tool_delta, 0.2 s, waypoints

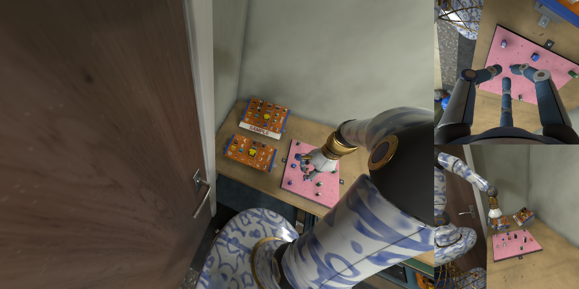R 371 569 271, -2 100 0, 54 1 84, 19, tips 0 -18 146, 15 9 147, -15 9 146. Base. Camera 677, 0 81 59, 100 0 0

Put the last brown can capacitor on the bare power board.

R441495508500499492499t500500500i500500500m500500500
